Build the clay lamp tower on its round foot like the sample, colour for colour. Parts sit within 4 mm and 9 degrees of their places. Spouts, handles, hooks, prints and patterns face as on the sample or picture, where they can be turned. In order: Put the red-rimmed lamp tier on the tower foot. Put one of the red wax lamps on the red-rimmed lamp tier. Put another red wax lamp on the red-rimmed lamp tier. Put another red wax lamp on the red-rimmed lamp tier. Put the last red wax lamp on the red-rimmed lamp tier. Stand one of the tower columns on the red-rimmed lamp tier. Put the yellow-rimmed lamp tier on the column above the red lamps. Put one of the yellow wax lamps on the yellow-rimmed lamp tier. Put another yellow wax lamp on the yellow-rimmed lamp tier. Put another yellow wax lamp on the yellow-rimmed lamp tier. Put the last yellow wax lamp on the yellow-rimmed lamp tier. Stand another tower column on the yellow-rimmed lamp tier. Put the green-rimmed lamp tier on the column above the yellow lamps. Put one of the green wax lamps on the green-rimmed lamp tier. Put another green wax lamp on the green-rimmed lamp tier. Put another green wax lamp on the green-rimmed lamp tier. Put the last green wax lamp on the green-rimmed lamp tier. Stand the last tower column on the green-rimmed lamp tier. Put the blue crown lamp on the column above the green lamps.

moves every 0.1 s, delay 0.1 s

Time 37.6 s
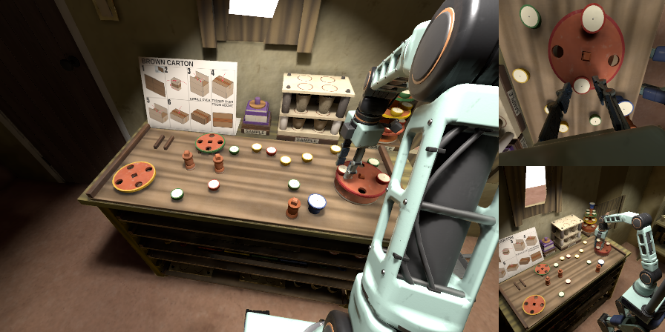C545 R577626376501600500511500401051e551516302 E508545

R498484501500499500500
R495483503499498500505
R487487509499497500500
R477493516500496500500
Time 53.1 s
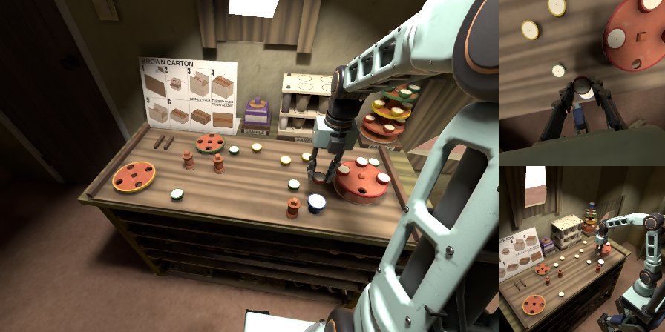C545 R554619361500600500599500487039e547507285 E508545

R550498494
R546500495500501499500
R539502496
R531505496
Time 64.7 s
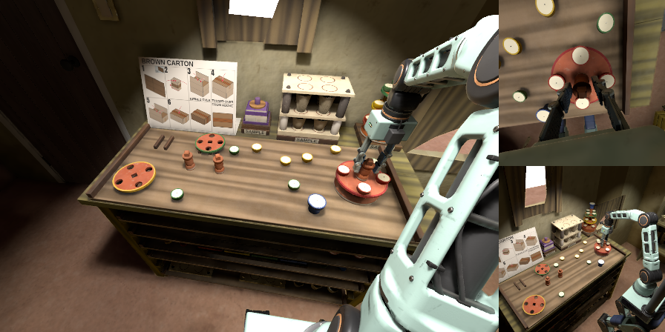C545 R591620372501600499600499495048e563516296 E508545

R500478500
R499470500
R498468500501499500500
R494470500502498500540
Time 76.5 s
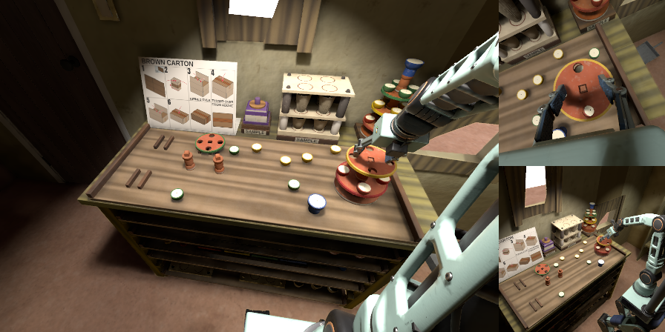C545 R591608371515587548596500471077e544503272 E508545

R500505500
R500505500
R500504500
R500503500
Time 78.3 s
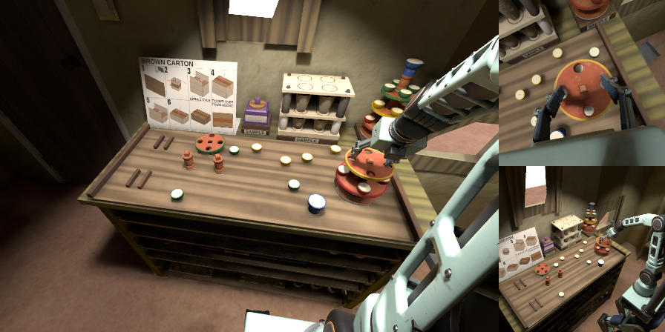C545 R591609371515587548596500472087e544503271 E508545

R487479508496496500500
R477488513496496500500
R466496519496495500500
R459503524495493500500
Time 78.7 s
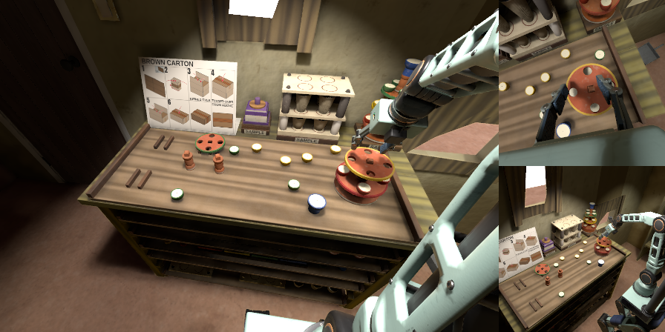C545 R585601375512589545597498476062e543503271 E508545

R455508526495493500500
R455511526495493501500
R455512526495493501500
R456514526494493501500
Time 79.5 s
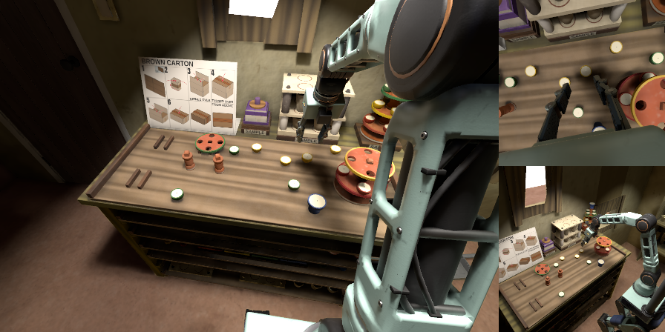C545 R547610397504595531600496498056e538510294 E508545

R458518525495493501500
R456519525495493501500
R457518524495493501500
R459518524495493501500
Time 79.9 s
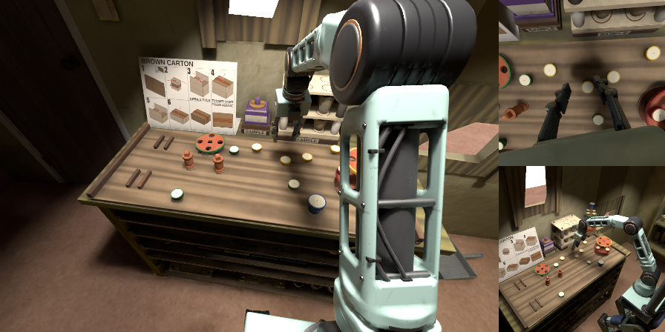C545 R528618407501598522600498509056e533520309 E508545

R464517521496494501500
R470516518497495500500
R476513514498496500500
R481512511
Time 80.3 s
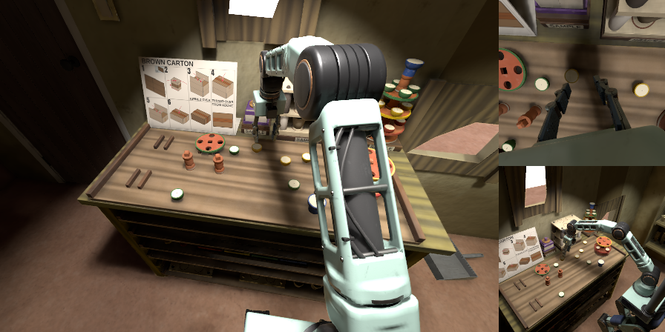C545 R512625416499599515598499518056e527533322 E508545

R489508507
R494506504
R498503502
hold
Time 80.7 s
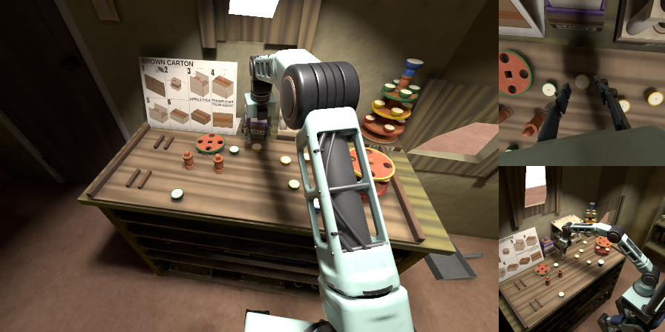C545 R506629420498599514598499520056e524539326 E508545

hold
hold
R500503500
R500507500
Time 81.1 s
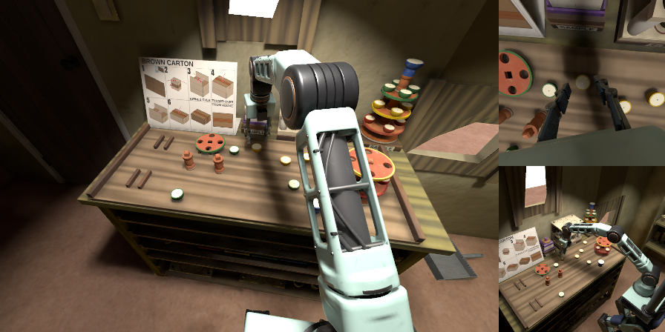C545 R506630420498599514598499520056e524539326 E508545

R500512500
R500514500
R500513500
R500511500
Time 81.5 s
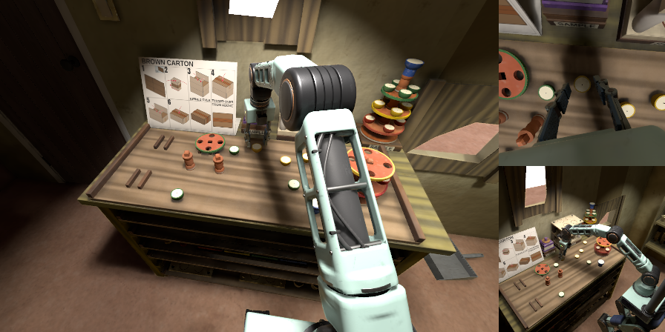C545 R506635420498599514598499520056e524540327 E508545

R500509500
R500507500
R500504500
R500502500500500500472
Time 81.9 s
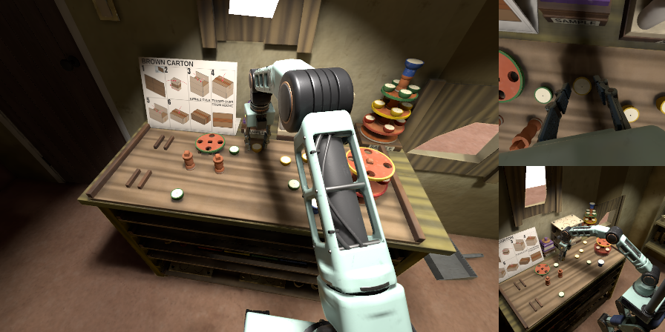C545 R506638420498599514598499520056e524542328 E508545

hold
R500501500
hold
hold
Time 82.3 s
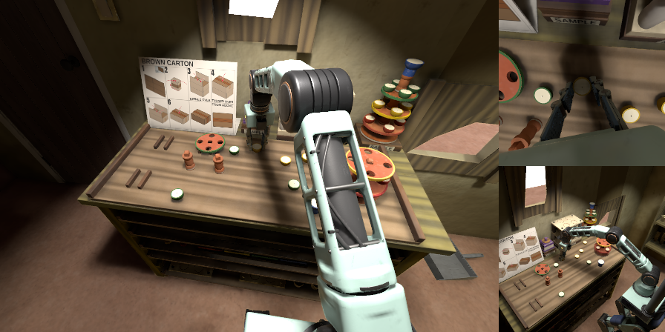C545 R506639420498599514598499520039e524542328 E508545

hold
hold
R500496500
R500490500
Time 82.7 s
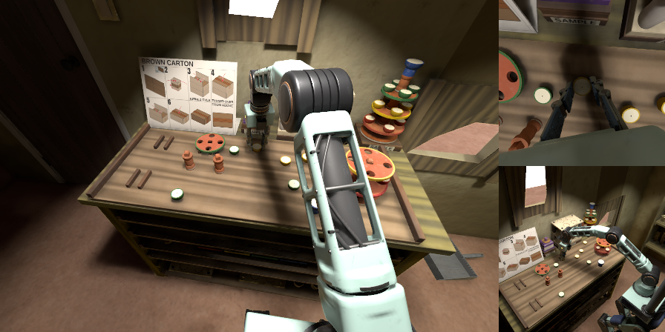C545 R506639420498599514598499520039e524542328 E508545

R505484497
R511481493500499500500
R521478487
R530476481499499500500
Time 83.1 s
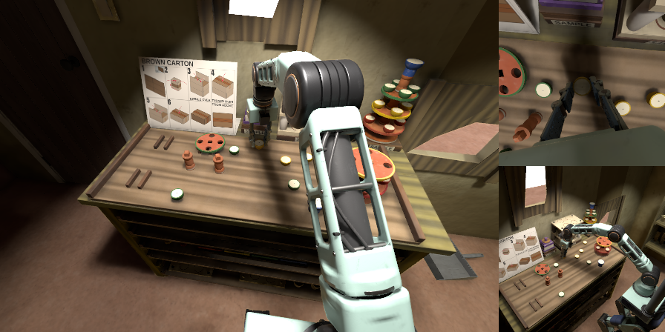C545 R509632418498599514598499520039e525538326 E508545

R537476477499498500500
R539478476
R540479476499499500500
R541479475499499500500
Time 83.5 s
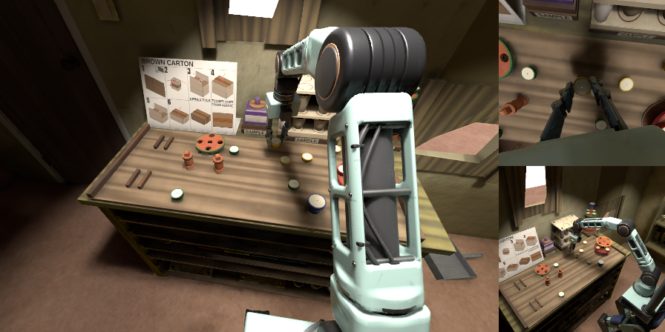C545 R525622408497599514597499522039e533526316 E508545

R541480475499498500500
R541480474
R540481475499499500500
R541481475500499500500
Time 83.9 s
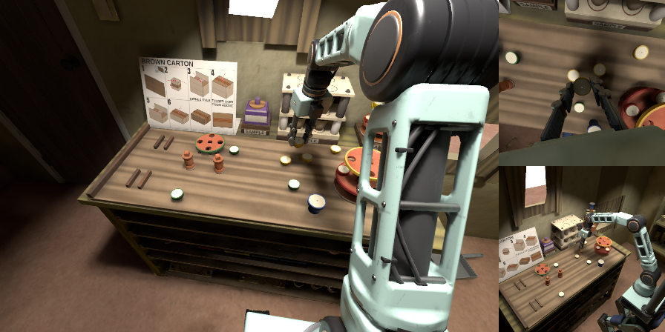C545 R543613397497599514597500524039e541517305 E508545

R541483475500498499500
R541484474
R541485475499499500500
R540486476499499500500
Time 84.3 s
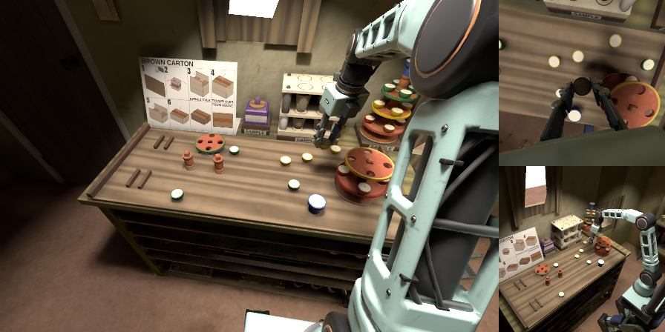C545 R561606386497599514596499527039e546511295 E508545

R534490479499499500500
R529494482
R523499486
R516504490500499500500
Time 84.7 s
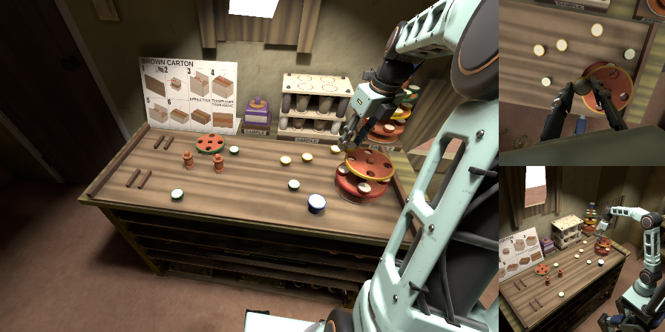C545 R575602377496599513596500528039e549509289 E508545

R509506495
R503506498500500499500
R500504500
R500502500
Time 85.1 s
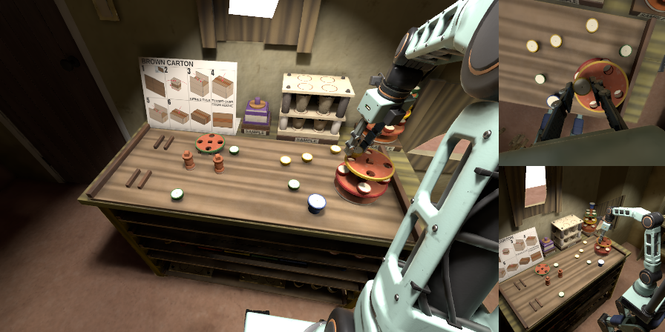C545 R579604375497599513596499529039e551509288 E508545

hold
hold
hold
R500502500
R500504500
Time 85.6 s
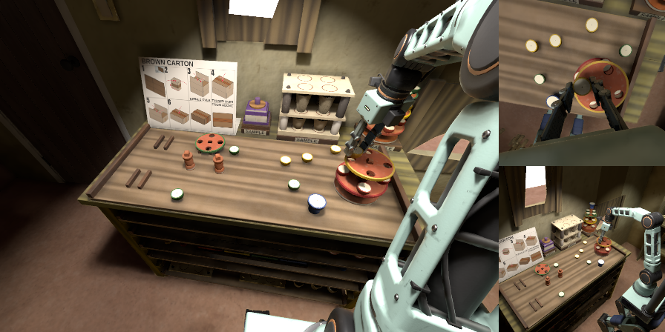C545 R579604375497599513596499528039e551509288 E508545

R500507500
R500507500
R500507500
R500505500
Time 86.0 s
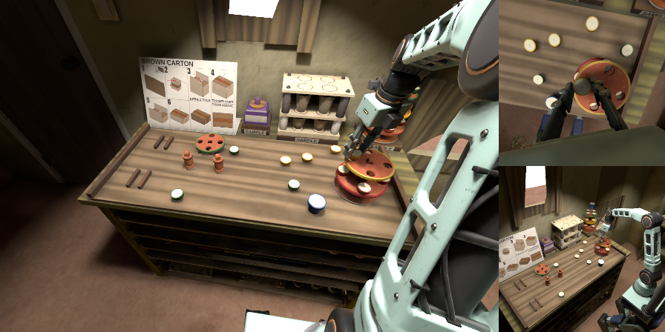C545 R579607375497599513596499528039e551509289 E508545

R500504500
hold
hold
hold
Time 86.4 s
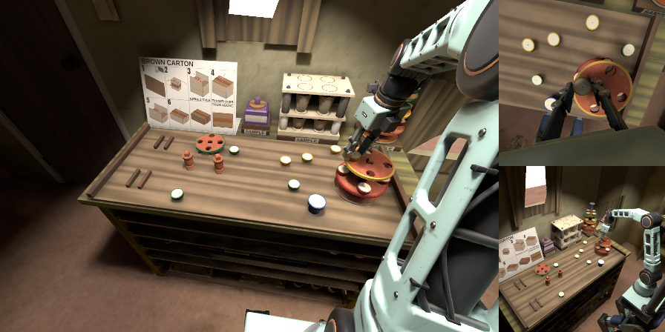C545 R579609375497599513596499528039e551509289 E508545

R500500500500500500512
hold
hold
hold
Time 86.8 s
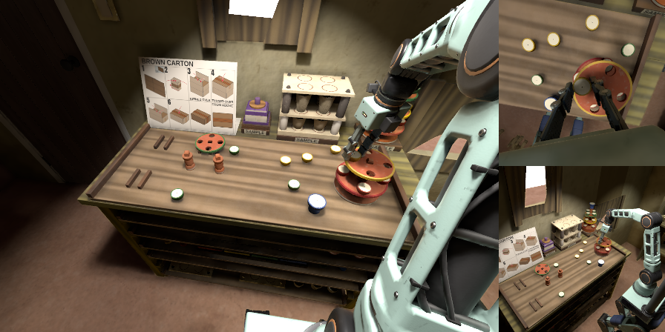C545 R579609375497599513596499528045e551509289 E508545

hold
hold
R500495500
R500490500
R500484501500502500500
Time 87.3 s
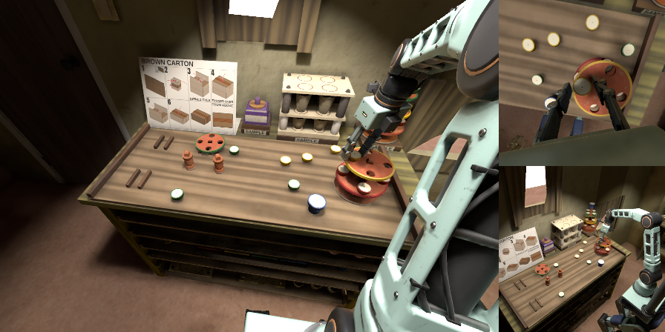C545 R579608375497599513596499528051e551509289 E508545

R501483504501503500505
R502488513501506500500
R503497522501509501500
R505506535502512500500
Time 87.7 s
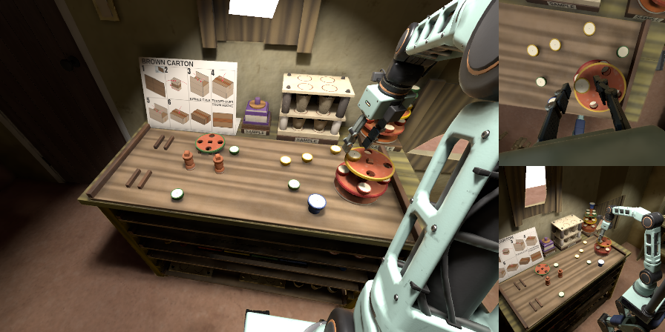C545 R579601378498599515597499523056e551509289 E508545

R506512543504515500500
R506518547504517500500
R507522547504518500500
R507526546505518499500
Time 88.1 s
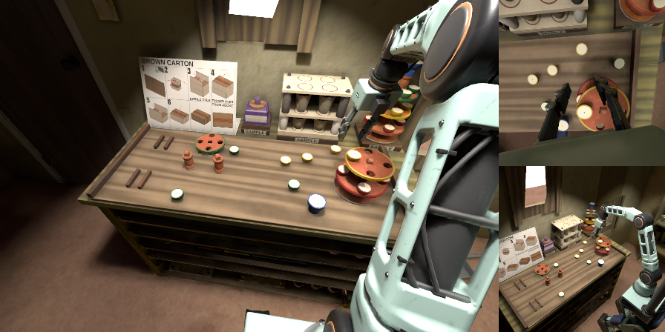C545 R581606395500598518600499502056e553516302 E508545

R507529543505517499500
R506531535504516500500
R504531526504513500500
R503527515503509499500
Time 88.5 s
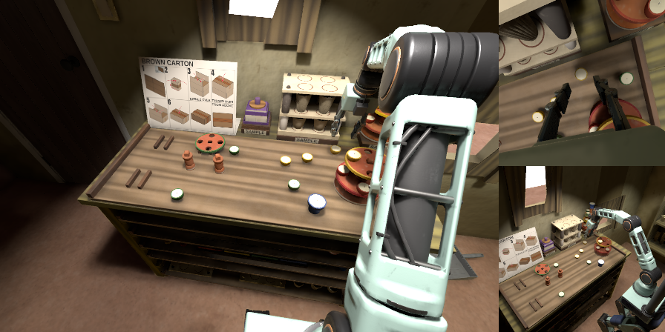C545 R584618413506597522597499477056e553528316 E508545

R501523507502505499500
R501516502
R500510500
R500504500
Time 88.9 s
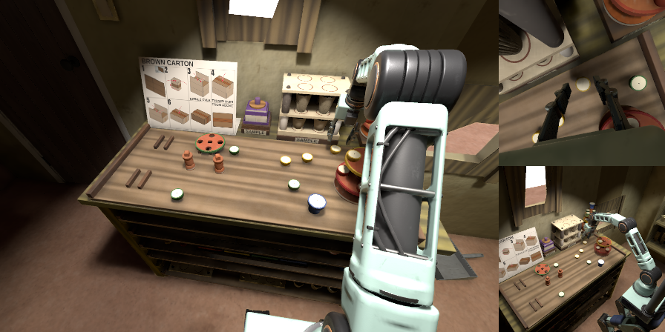C545 R585628417509597524595499468056e552533321 E508545

hold
hold
hold
R500503500
R499506500
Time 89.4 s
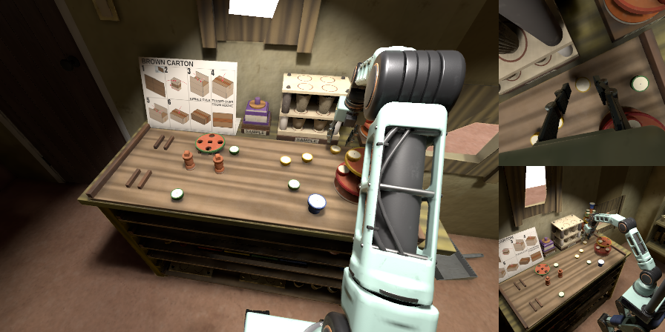C545 R585629417509597525595499468056e552533321 E508545

R499511500
R500513500
R500514500
R500511500
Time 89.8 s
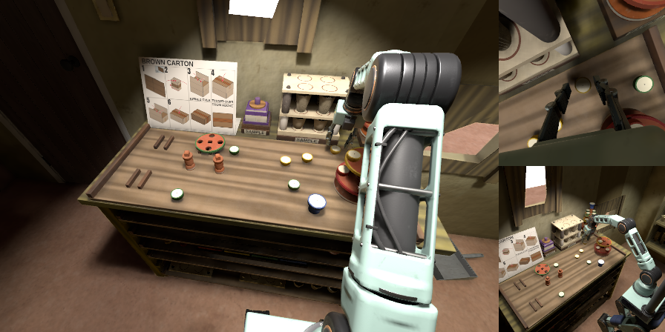C545 R585633417509597525595499468056e553535322 E508545

R500509500
R500506500
R500504500
R500502500500500500472
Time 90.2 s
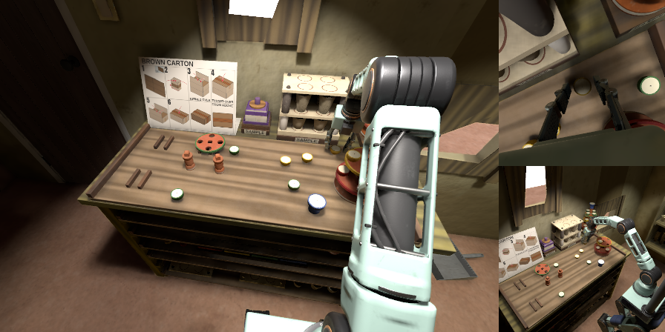C545 R585638417509597525595499468056e553536323 E508545

hold
R500501500
hold
hold
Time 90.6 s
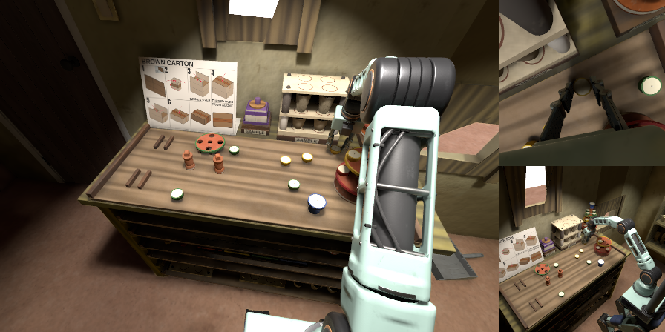C545 R585638417509597525595499468040e553536324 E508545

hold
hold
R500496500
R500489500
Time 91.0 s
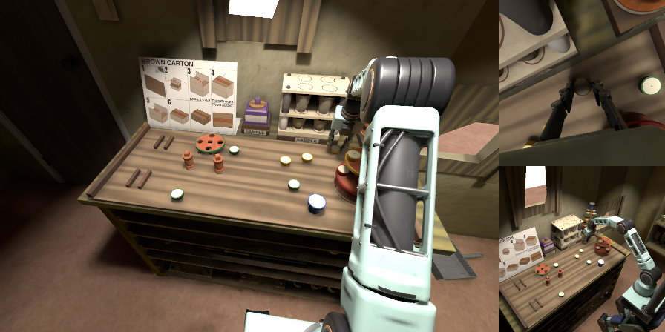C545 R585638417509596525595499468039e553536324 E508545

R500477500500503500500
R501467500500506500500
R501457497500509500500
R502451494500510500500
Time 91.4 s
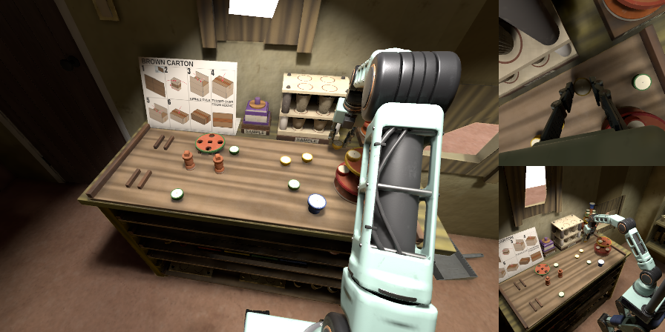C545 R585629417510596524593499464039e552533322 E508545

R505449486500510500500
R508455479500510500500
R512461469500511500500
R514470461499511500500
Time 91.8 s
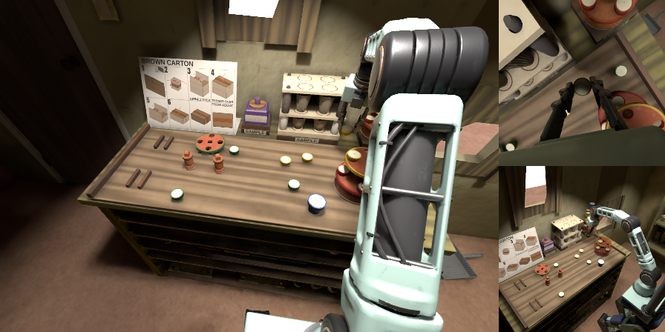C545 R587608412514596523587500450039e548525314 E508545

R516480454499511500500
R517489452499511500500
R518496451499511500500
R517501453499510500500
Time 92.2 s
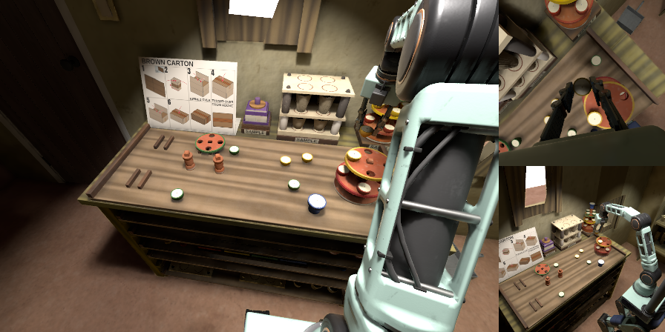C545 R594599393517596521577500436039e546514300 E508545

R516505457499509500500
R514507463499508500500
R510509472499505500500
R507509478
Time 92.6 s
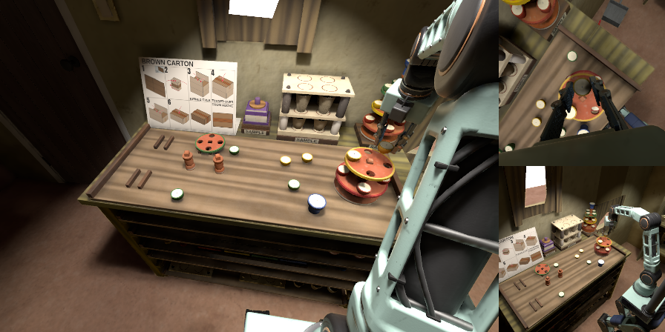C545 R601600374520596518568500426039e546508289 E508545

R505507487500501500500
R502506494
hold
R500501500
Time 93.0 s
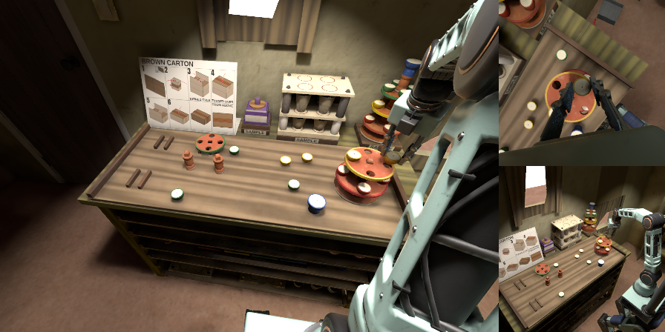C545 R603604368520596518566500425039e546507285 E508545

hold
hold
R500502500
R499504501
R499506501
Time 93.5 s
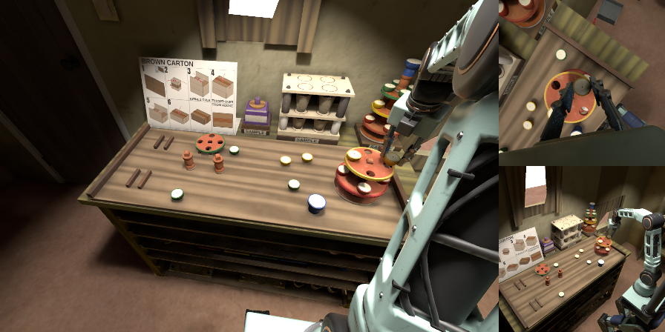C545 R603605368520596517566500425039e546507286 E508545

R499507500
R500506500
R500505500
R500504500
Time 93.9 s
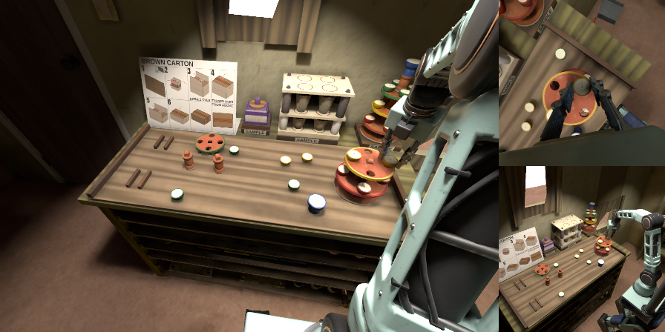C545 R603607368520596517566500425039e546507287 E508545

hold
hold
hold
R500500500500500500512
hold
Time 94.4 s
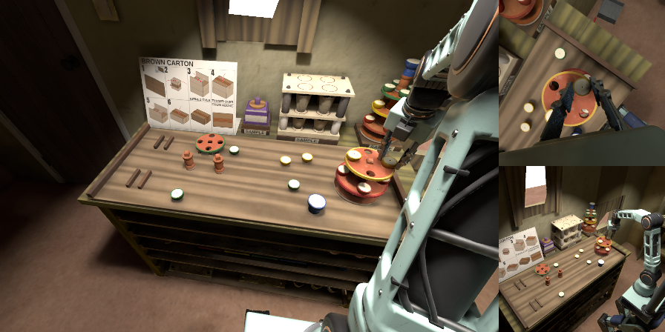C545 R603608368520596517566500425039e546508287 E508545

hold
hold
hold
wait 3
R500495500
